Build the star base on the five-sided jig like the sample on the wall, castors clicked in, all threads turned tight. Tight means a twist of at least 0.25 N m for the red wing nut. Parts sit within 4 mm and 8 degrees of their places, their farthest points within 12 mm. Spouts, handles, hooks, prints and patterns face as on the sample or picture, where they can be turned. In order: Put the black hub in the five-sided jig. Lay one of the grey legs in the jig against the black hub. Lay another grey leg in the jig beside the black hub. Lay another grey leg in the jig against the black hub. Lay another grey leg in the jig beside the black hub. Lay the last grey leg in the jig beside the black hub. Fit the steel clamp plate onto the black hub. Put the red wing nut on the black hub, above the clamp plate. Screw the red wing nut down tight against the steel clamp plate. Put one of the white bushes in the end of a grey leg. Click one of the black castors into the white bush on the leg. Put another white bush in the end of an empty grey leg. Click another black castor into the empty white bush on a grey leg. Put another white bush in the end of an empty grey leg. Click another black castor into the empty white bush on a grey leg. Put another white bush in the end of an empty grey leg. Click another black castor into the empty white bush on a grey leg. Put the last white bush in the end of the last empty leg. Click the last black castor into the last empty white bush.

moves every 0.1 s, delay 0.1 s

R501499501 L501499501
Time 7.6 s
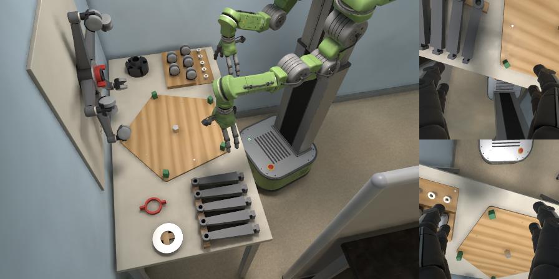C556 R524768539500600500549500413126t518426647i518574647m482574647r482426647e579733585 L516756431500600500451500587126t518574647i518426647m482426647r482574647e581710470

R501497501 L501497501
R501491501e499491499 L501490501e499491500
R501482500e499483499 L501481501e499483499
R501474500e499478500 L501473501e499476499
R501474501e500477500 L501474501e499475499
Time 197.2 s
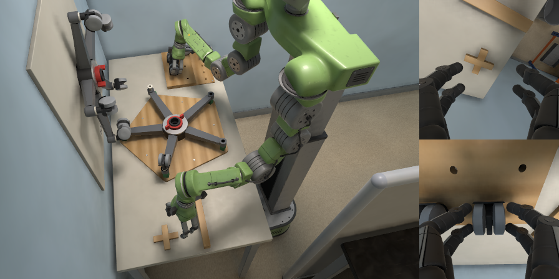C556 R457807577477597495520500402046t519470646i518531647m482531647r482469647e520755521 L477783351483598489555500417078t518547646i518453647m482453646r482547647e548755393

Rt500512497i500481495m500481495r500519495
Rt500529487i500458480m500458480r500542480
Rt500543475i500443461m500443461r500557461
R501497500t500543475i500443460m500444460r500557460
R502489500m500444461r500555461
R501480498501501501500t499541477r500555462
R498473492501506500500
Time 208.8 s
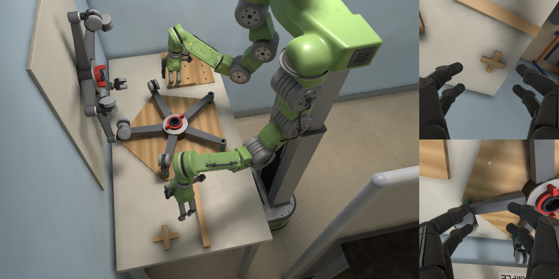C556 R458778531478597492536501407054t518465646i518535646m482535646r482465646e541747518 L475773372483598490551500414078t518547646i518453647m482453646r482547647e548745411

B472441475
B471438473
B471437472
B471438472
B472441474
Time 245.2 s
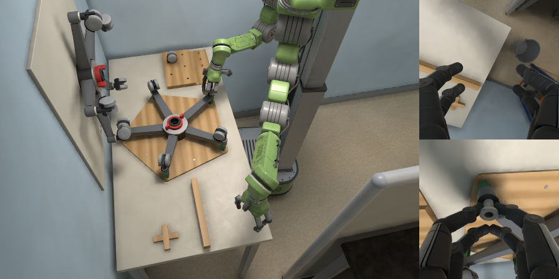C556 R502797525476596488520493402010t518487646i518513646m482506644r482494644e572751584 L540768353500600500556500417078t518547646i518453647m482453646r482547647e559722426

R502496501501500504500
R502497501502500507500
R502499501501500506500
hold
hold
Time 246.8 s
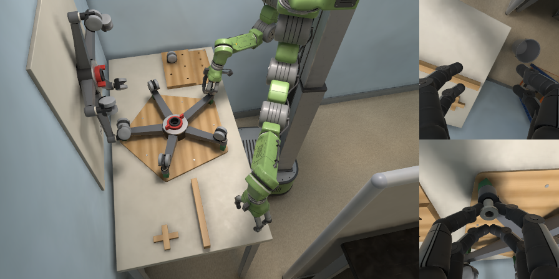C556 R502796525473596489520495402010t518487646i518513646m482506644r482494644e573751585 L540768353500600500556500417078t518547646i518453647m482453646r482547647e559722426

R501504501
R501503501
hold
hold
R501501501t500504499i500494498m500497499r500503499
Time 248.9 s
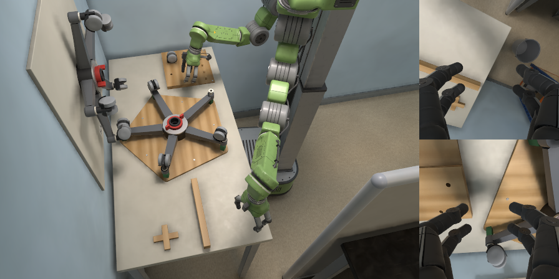C556 R475789546475596491520496402060t518462647i518538647m482537646r482463646e561750578 L540768353500600500556500417078t518547646i518453647m482453646r482547647e559722426

R469503546502501500500
R471503548502501500500
R474504549
R477504550502500500500
R481503551
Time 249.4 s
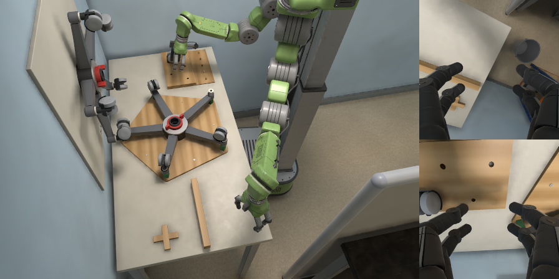C556 R458792573476597493519498402060t518462647i518538647m482537646r482463646e548748580 L540768353500600500556500417078t518547646i518453647m482453646r482547647e560722426

R484504553502501500500
R486505553
R490506547502501499500
R493506540
R496505528
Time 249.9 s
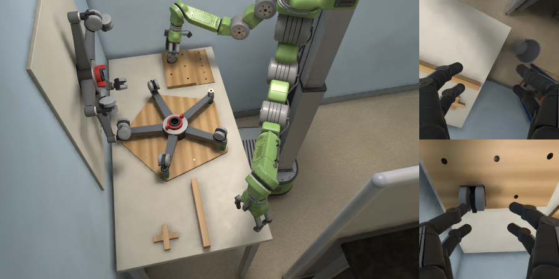C556 R452794596477597495519499402060t518462647i518538647m482537646r482463646e542746585 L540768353500600500556500417078t518547646i518453647m482453646r482547647e560722426

R498504519
R500502510
R501500504
hold
hold
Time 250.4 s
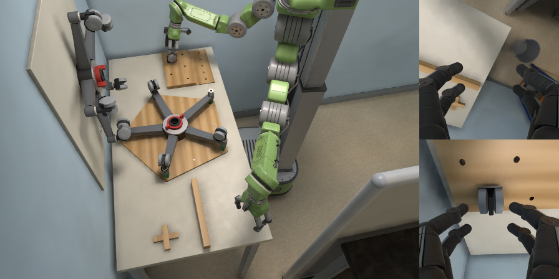C556 R450796602477597495518500402060t518462647i518538647m482537646r482463646e539746588 L540768353500600500556500417078t518547646i518453647m482453646r482547647e560722426

R502507499500499500500
R504515499
R504521499
R503522500
R502519500
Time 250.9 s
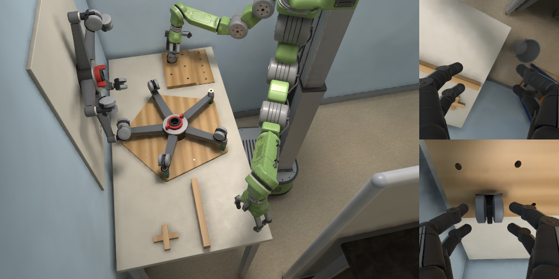C556 R451803602477597495519500402060t518462647i518538647m482537646r482463646e541747587 L540768353500600500556500417078t518547646i518453647m482453646r482547647e560722426

R501513500
R501507500
hold
hold
hold
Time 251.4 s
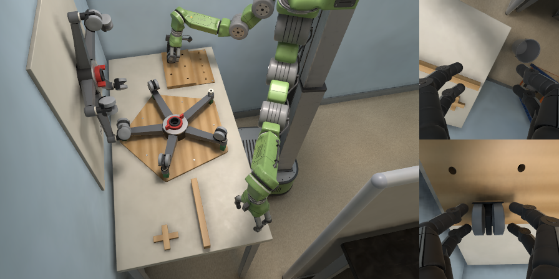C556 R452807601477597495519500402060t518462647i518538647m482537646r482463646e541747587 L540768353500600500556500417078t518547646i518453647m482453646r482547647e560722426

R501500502500499501500t500506500i500494500m500495500r500505500
Rt500511500i500489500m500489500r500511500
Rt500512500i500488500m500488500r500512500
Rt500504500i500496500m500496500r500504500
R501499501t500514496i500480494m500481495r500519495
Rt500531486i500457479m500458480r500541480
Rt500544475i500443460m500443461r500557461
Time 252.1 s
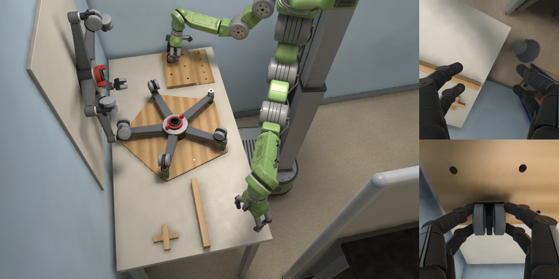C556 R452807602476597495520500402040t518472647i518528646m482528646r482472646e542748587 L540768353500600500556500417078t518547646i518453647m482453646r482547647e560722426

R501498501t500543474i500443459m500444460r500556460
R501489501t500542476i500443460r500555462
R502480500500498500500
R505475495500492500500m500443460
R509475489500484500500
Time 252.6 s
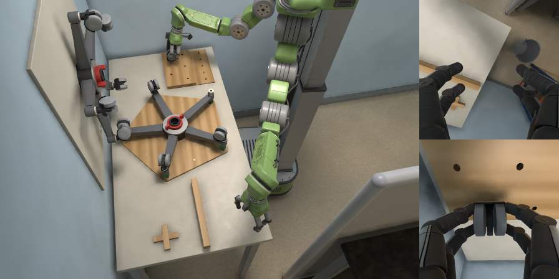C556 R452802601476597495522500402038t518474645i518528646m482528646r482474645e542747587 L540768353500600500556500417078t518547646i518453647m482453646r482547647e560722426

R512481483500474500500
R515487478500467499500
R517491475501464499500
R517491475501464499500
R517492475500463500500
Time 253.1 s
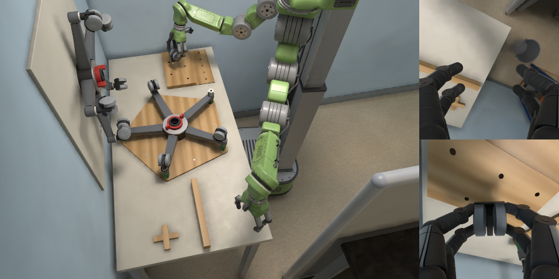C556 R459794590482597485567501426038t518474645i518528646m482528646r482474645e544746586 L540768353500600500556500417078t518547646i518453647m482453646r482547647e560722426

R517491475500463500500
R517491475500463499500
R517491474500463499500
R517492474500464499500
R517492474500464500500
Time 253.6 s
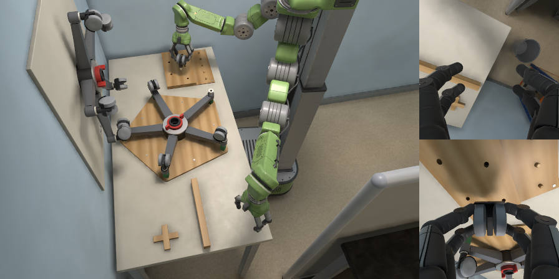C556 R468790577495598478598501481038t518474645i518528646m482528646r482474645e546744583 L540768353500600500556500417078t518547646i518453647m482453646r482547647e560722426

R517491475500463500500
R517491475500463500500
R517491474500463500500
R517491474500464500500
R517491474500464500500
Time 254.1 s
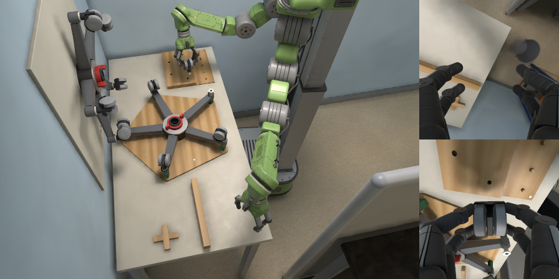C556 R477785562510598481587501550038t518474645i518528646m482528646r482474645e546739579 L540768353500600500556500417078t518547646i518453647m482453646r482547647e560722426

R517491474500463499500
R517491474500463500500
R517491474500464500500
R517492474500464500500
R517491474500464500500
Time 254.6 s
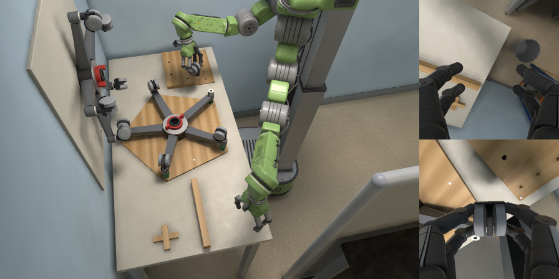C556 R485782550518598491545500589038t518474645i518528646m482528646r482474645e547733576 L540768353500600500556500417078t518547646i518453647m482453646r482547647e560722426

R518491474500464500500
R518491473500464500500
R518491473500464500500
R518492474499464500500
R518494474499464500500e504483490 Le500501499
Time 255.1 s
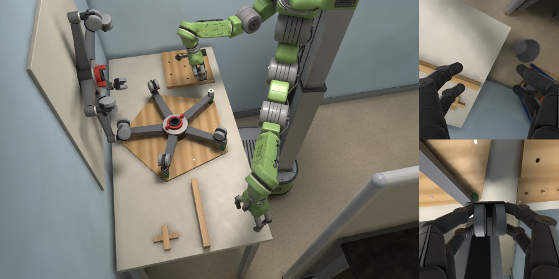C556 R495777534519598506475499597038t518474645i518528646m482528646r482474645e549725570 L540768353500600500556500417078t518547646i518453647m482453646r482547647e560722426

R518496475499465500500
R517499477500468500500
R514502480500472500500
R510501486499480500500
R507501492499487500500
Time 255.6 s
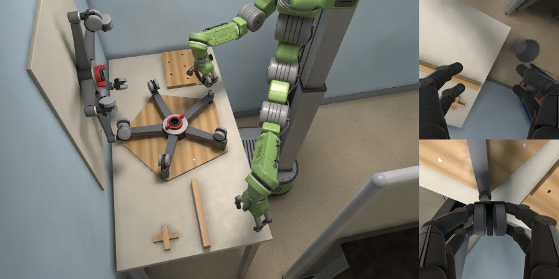C556 R501777524514598515432499573038t518474645i518528646m482528646r482474645e550720566 L540768353500600500556500417078t518547646i518453647m482453646r482547647e559723426

R504500497
hold
R501499501499500500500
hold
R501500501500500500500
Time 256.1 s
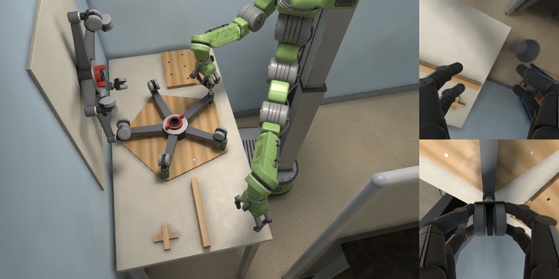C556 R502777522513598515426500567038t518474645i518528646m482528646r482474645e551720565 L540768353500600500556500417078t518547646i518453647m482453646r482547647e559723426

hold
hold
R501505500501499500500
R502510499
R502512500501499501500
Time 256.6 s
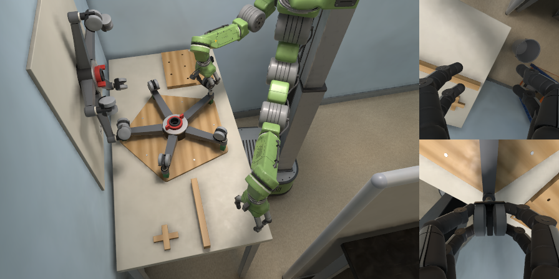C556 R502779522513598516426499567038t518474645i518528646m482528646r482474645e551720565 L540768353500600500556500417078t518547646i518453647m482453646r482547647e559723426

R501510500
R501511501
R501512501
R501513502499500501500
R501514502498500501500
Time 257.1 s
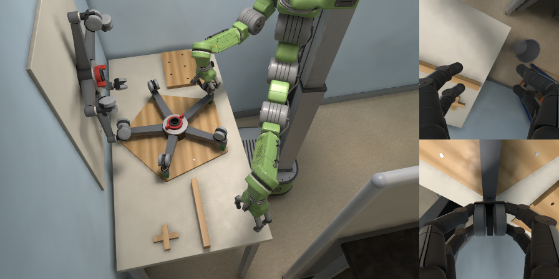C556 R503786522512598517425498566038t518474645i518528646m482528646r482474645e551725565 L540768353500600500556500417078t518547646i518453647m482453646r482547647e559723426

R501514502
R501516502i500443459r500554464
R502519502
R502521503i500443460m500444462r500554463
R502518503499500501500
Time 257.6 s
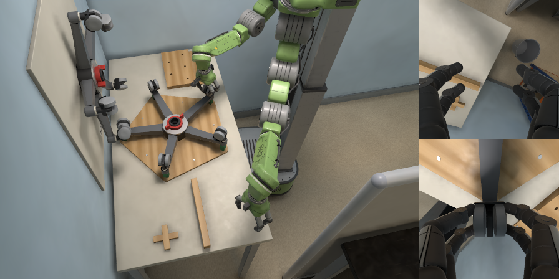C556 R502790521511598515425498566038t518474645i518528646m482527645r482474645e551727565 L540768353499600500556500417078t518547646i518453647m482453646r482547647e559723426

hold
hold
R502516503498500501500
R502522503
R503522504498500501500
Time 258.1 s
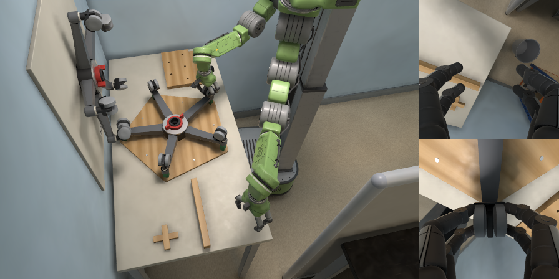C556 R502792521510599514425498567038t518475645i518528646m482528644r482475643e551728565 L541768353499600500556500417078t518547646i518453647m482453646r482547647e559723426

Rt501541476m500444465r500553466
R502520504
R502518504500499499500
R501510504502499498500
R501502504503500496500
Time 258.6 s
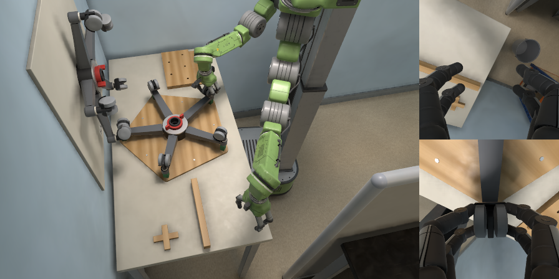C556 R502792521509599514425497566038t518475645i518529646m482528644r482475643e552729565 L541768353499600500556500417078t518547646i518453647m482453646r482547647e559723426

R499500504502500497500
R498501505
R498501505
hold
R500501503
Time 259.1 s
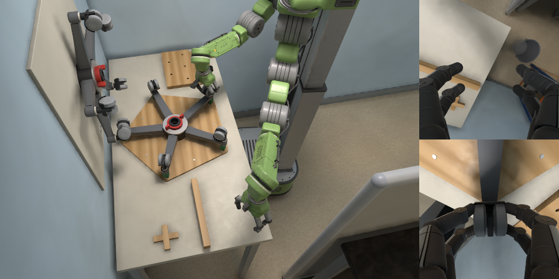C556 R502792522512598516425498566038t518475645i518528646m482528645r482475644e551728565 L540768353500600500556500417078t518547646i518453647m482453646r482547647e559723426

hold
Rt500532485i500453475m500453476r500544477
Rt500512496i500481495m500482495r500517495
R501502503t500499500i500500501m500500501r500500501
Rt500499500i500501500m500501500r500499500
R501502502t500499500i500502500m500501500
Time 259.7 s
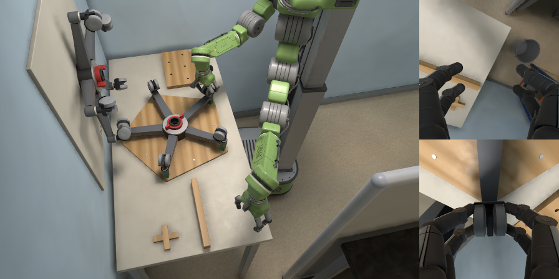C556 R501792522512598516425498566040t518473645i518529646m482529645r482473645e551727565 L540768353500600500556500417078t518547646i518453647m482453646r482547647e559723426

Rt500499500i500502500m500502500r500500499
R501499502t500495500i500505500m500505500r500495500
R501491502t500487501i500511500m500513501r500487501
R501479501t500486501i500511500r500485502
R501465501499500501500t500491501m500507501r500490501
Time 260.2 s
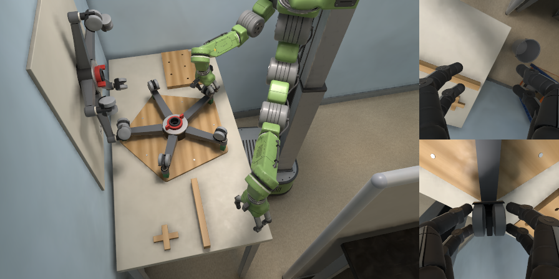C556 R502791523512598516425498566054t518466646i518535646m482536646r482467645e551727565 L540768353500600500556500417078t518547646i518453647m482453646r482547647e559723426

R502456501497500502500
R502453502494500504500r500499500
R502456502492500505500e510493511
R501467502493501505500e508502508 Le500498498
R501479502495501503500e504504505
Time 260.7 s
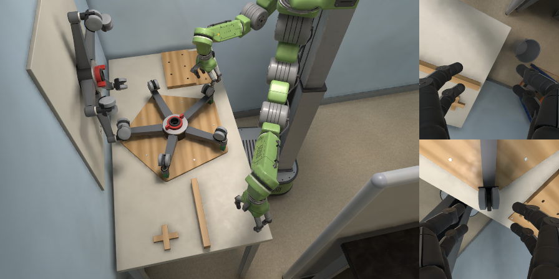C556 R502768523506600507425500566070t518457647i518543646m482543647r482457646e555721569 L540768353500600500556500417078t518547646i518453647m482453646r482547647e559723426

R500489501
R501497501499500500500
hold
hold
hold
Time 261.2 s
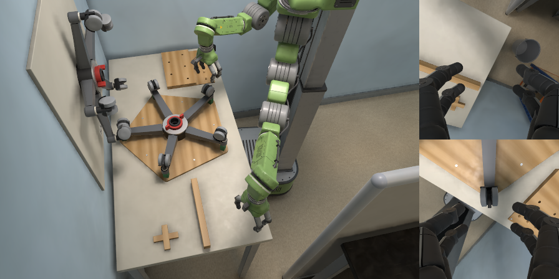C556 R501765523504600504426500567070t518457647i518543646m482543647r482457646e556721570 L540768353500600500556500417078t518547646i518453647m482453646r482547647e559722426

hold
hold
hold
hold
hold
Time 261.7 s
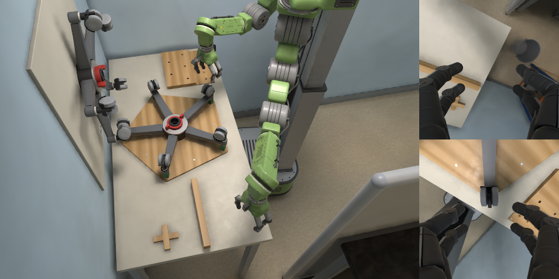C556 R502765523504600504426500567070t518457647i518543646m482543647r482457646e556721570 L540768353500600500556500417078t518547646i518453647m482453646r482547647e559722426

hold
hold
hold
hold
hold
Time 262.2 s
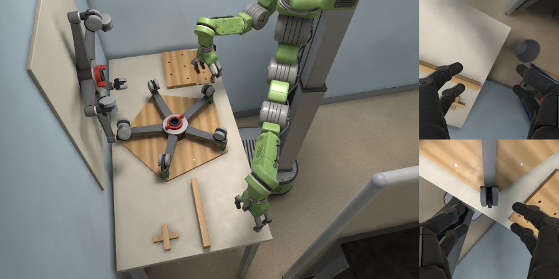C556 R502765523504600504426500567070t518457647i518543646m482543647r482457646e556721570 L540768353500600500556500417078t518547646i518453647m482453646r482547647e559722426

done
